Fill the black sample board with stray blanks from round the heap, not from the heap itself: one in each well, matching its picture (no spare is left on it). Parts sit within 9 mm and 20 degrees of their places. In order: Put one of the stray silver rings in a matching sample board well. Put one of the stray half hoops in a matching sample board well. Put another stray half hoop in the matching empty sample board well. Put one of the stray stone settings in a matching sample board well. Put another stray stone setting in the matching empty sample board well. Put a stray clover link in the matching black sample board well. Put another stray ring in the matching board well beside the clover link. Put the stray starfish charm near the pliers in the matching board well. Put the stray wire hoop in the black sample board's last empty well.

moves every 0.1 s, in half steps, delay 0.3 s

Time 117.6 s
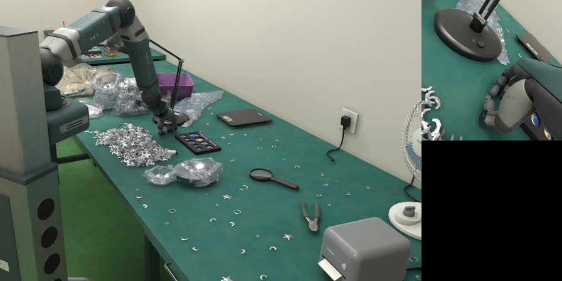C523 R458675690492599510568498574002t518534606i519559608m507544574e425545629

Rt500500499i500498499m500500499
Rt501502498i501497497m500500497
hold
Rt500504499i500496498m500500497
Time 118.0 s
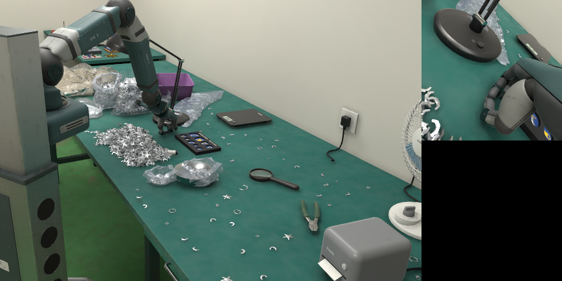C523 R458675690492599510568498574000t517535607i519554609m507544574e425545629

Ri500496499m500500497
hold
Rm500500497
hold
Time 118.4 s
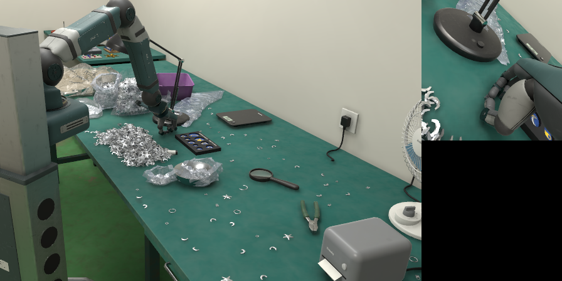C523 R458675690492599510568498574000t518535605i519554607m507544572e425545629

Rt500503499m500500497
R499502498t500502499i500497498
R499500498
hold
R500500500i500498499m500500501
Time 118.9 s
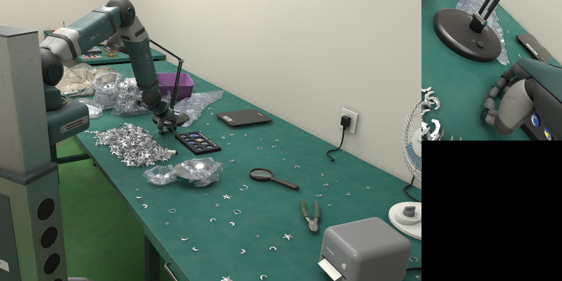C523 R458675690492599510568498574000t518535606i519553608m507544567e425545629

hold
R500498500m499500502
hold
R500496500
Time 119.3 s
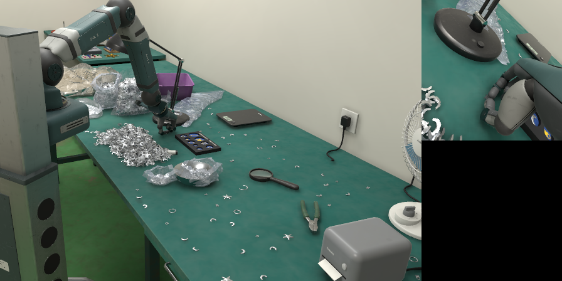C523 R458675690492599510568498574000t518535606i519553608m507544566e425544629

R502494501
R500488500
R501482498
R507468492500504500500
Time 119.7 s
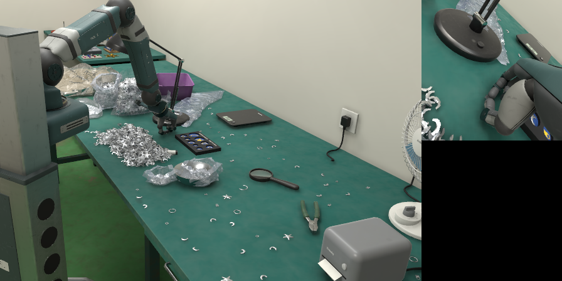C523 R458675690492599510568498574000t518535606i519553608m506544568e425544629

R517456478501508502500
R534460450501516502500
R553474426501522502500
R575494424503526503500
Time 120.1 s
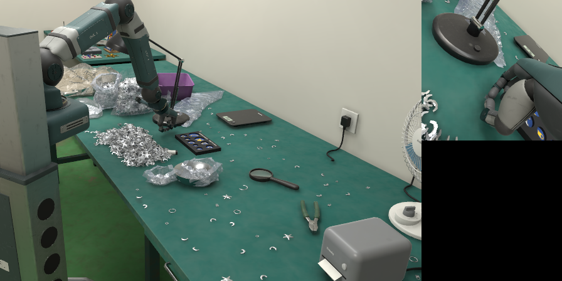C523 R459671689492599510568498573000t518535606i519553608m506544568e424541628

R585510433503526503500
R575518451501522502500
R560514466502516501500
R535508481502510501500
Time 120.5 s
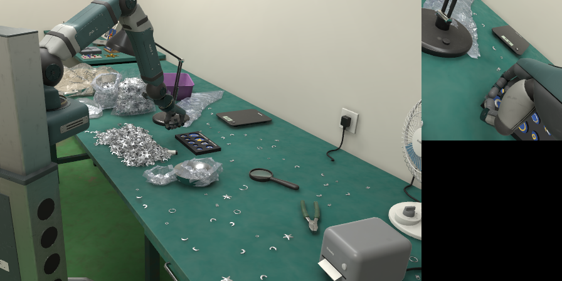C523 R467665678492599512577498564000t518535606i519553608m506544568e429534620

hold
R503500497
hold
hold
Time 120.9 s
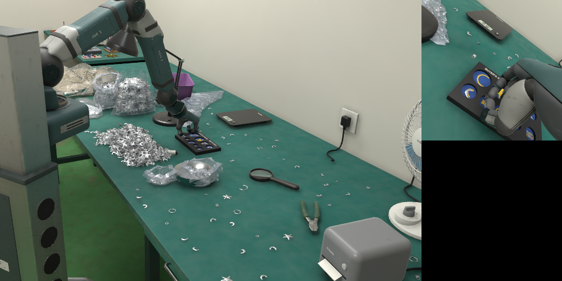C523 R481668669492598516585498552000t518535606i519553608m506544568e436538616

hold
R500508500499498498500
R502514499499496498500
R502518499
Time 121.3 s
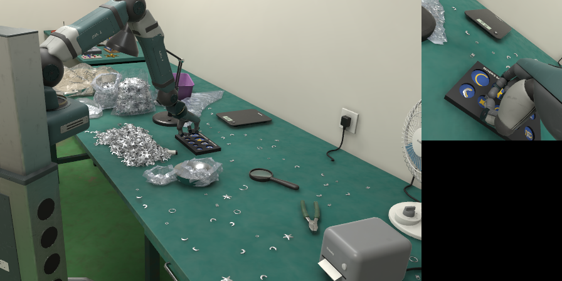C523 R482668669492598516586499552000t518535606i519553608m506544568e436538616

R502516499498498499500
hold
R500502500498498499500t500501500
Ri500499500
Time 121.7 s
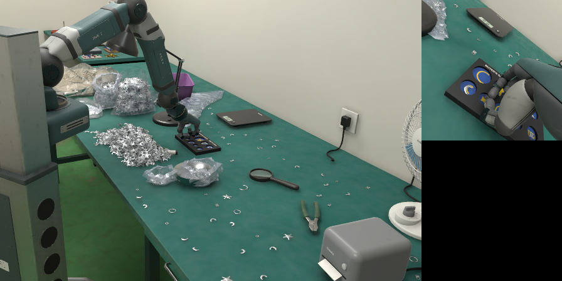C523 R482670669493599515585498553000t518535606i519553608m506544568e437540617

R500500500t500499500i500501500
Rt500496501i500504500
Rt500495500i499505499
Rt500499500i499506500m500500502
